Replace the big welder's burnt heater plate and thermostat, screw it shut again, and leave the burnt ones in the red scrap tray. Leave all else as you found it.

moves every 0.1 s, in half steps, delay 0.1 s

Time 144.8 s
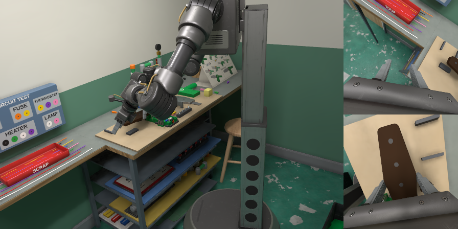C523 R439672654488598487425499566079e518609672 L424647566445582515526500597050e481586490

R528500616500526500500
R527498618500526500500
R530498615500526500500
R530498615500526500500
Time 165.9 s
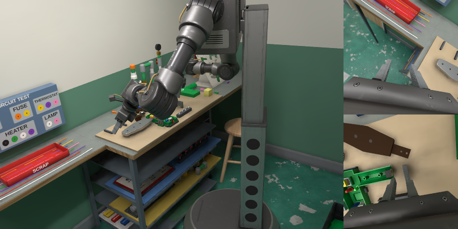C523 R494671713484598512563501578025e570618670 L424647566445582515526500597050e481585490

hold
hold
hold
R500518500
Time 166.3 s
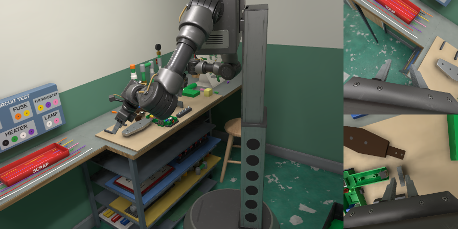C523 R496671715484598513563500578025e572618671 L424647566445582515526500597050e481585490

R499534501
R500544503
R500538503
R500524500
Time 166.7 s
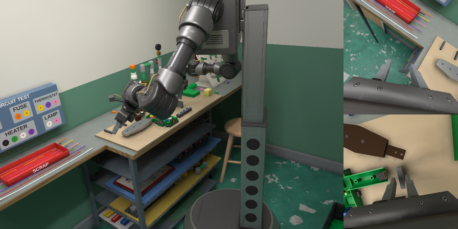C523 R496676715484598513563499578025e574618674 L424647566445582515526500597050e481585490

hold
hold
hold
R500500500500500500475
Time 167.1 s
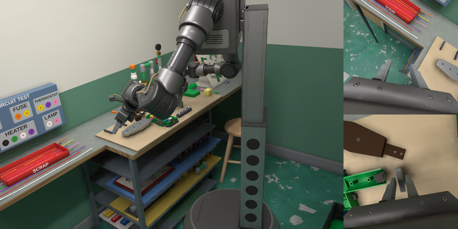C523 R496679715484598513563500578025e575618676 L424647566445582515526500597050e481585490

hold
hold
hold
hold
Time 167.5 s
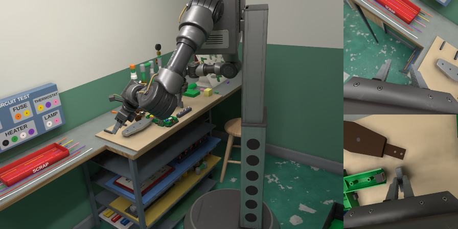C523 R496679715484598513563500578013e575618676 L424647566445582515526500597050e481585490

hold
R500468500499500501500
R497438497
R485414484
R469416466
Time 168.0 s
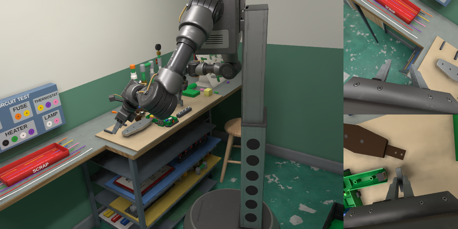C523 R496676715484598513563500578013e573618671 L424647566445582515526500597050e481585490

R447442443
R429474423e473504541
R420496412
R417502410
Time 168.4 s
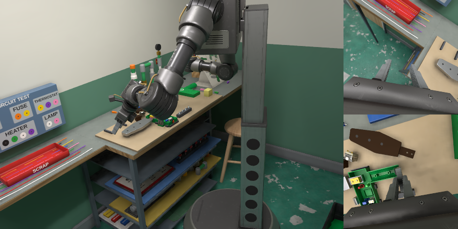C523 R487663705484598513563500577013e568618672 L424647566445582515526500597050e481586490

R417502407
R416502405500498500500
R414502404
R416502405
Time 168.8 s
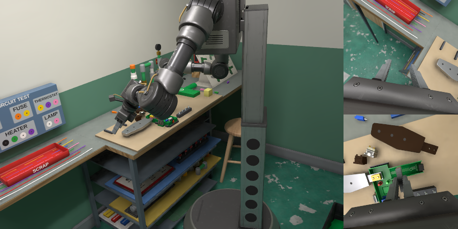C523 R472663688484598513563500578013e557618681 L424647566445582515526500597050e481586490

R416502408
R420504412
R440520433
R463534457
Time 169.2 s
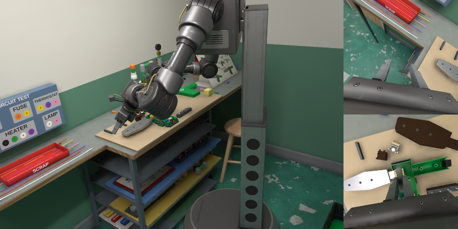C523 R458663673484598514563499578013e540616682 L424647566445582514526500597050e481586490

R487530482
R496514496
hold
hold
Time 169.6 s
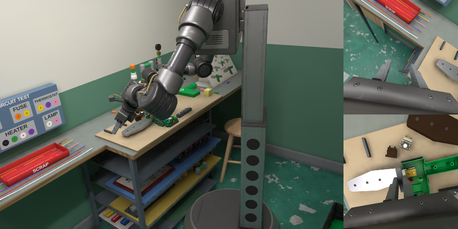C523 R451668665484598513563500578013e534615682 L424647566445582515526500597050e481586490

R501500499
R500504500
R499510501
R500518503
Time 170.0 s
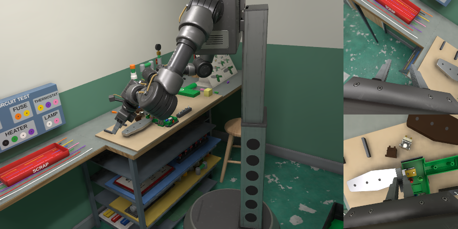C523 R452668665484598513562500578013e534615682 L424647566445582515526500597050e481586490

R499524501499498501500
R500528500
R500528500
R500530500
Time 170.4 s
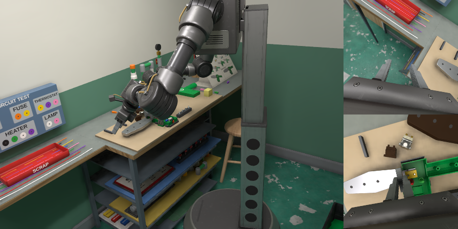C523 R451673666483598513562501579013e534614683 L424647566445582515526500597050e481586490

R500530500
R501524501
R500512500500500500500
hold
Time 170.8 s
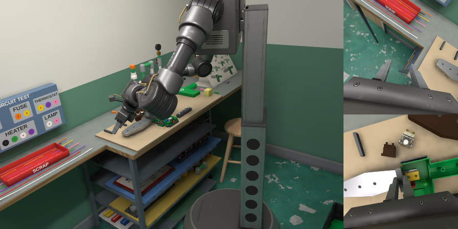C523 R451678666483598513562500579013e533614684 L424647566445582515526500597050e481586490

hold
hold
R500500500500500500512
hold
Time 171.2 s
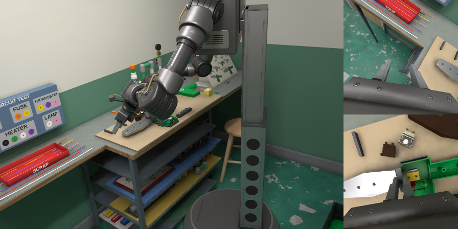C523 R451678666483598513562500579013e533614684 L424647566445582515526500597050e481586490

hold
hold
R500496500500500500523
R499472504500502500500
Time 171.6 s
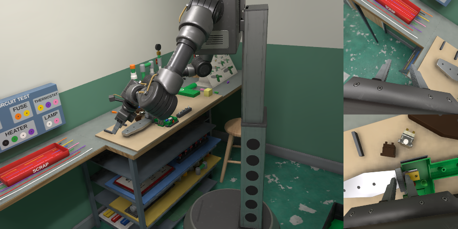C523 R451678666483598513562500579032e533614684 L424647566445582515526500597050e481586490

R495450512500510500500
R479456540499532499500
R462478571497554497500
R448498594497568497500
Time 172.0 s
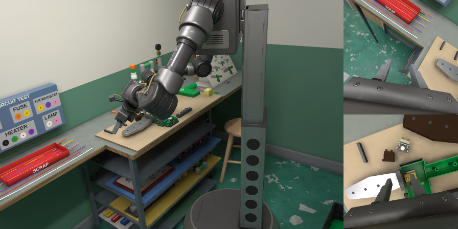C523 R449671670485598514571501570048e533614682 L424647566444582515526500597050e481586490

R447502595497572497500
R454502585499564499500
R463500566499552499500
R479498540500532500500
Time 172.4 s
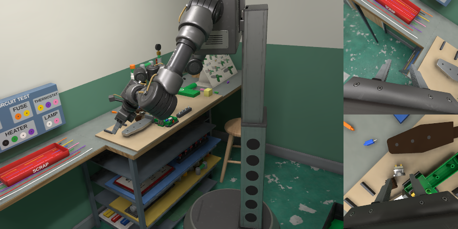C523 R440672687494598516594500534048e522610683 L424647566445582515526500597050e481586490

hold
hold
hold
R500528500500496500500
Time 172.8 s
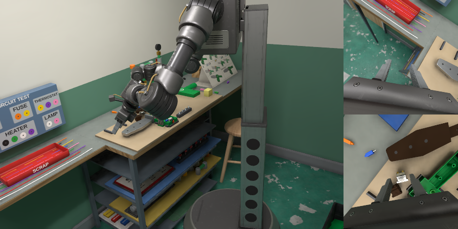C523 R438672690496598517597500525048e518608684 L424647566445582515526500597050e481586490

R500556497500492500500
R500572497
R500564497
R500540500
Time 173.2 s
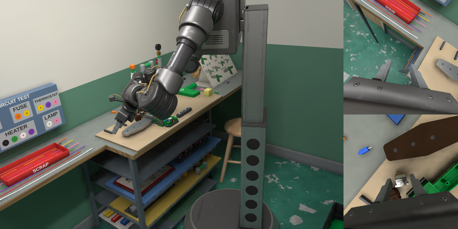C523 R438681690495598517596500528048e516607683 L424647566445582515526500597050e481586490

hold
hold
hold
R501500501500500500460
R500500500500500500460
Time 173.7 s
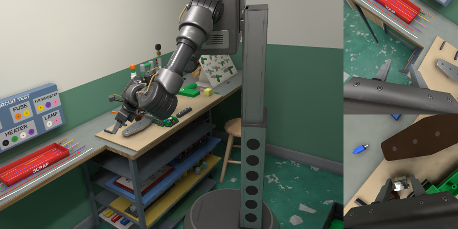C523 R438685690495598517596500528048e515606683 L424647566445582515526500597050e481586490

R500500500500500500460
R500500500500500500463
hold
hold
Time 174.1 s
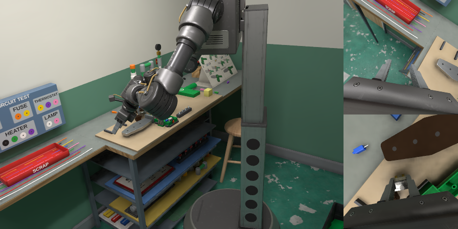C523 R438685690495598517596500528030e515606683 L424647566445582515526500597050e481586490

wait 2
R500468500
R503436497500498500500
R519414485500490500500
R543420469500478500500
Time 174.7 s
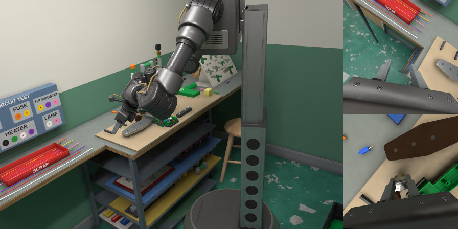C523 R438678690495598517596500529030e517607683 L424647566445582515526500597050e481586490

R572446449500464500500
R591476437501454499500
R602498428500450497500
R603502427500448497500
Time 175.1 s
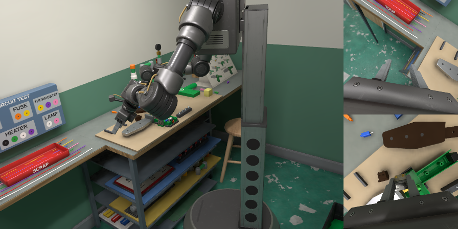C523 R451669680491598515586500551030e531613683 L424647566445582515526500597050e481586490

R603506427499448499500
R597510431500450500500
R569528449500466500500
R537542472500482500500
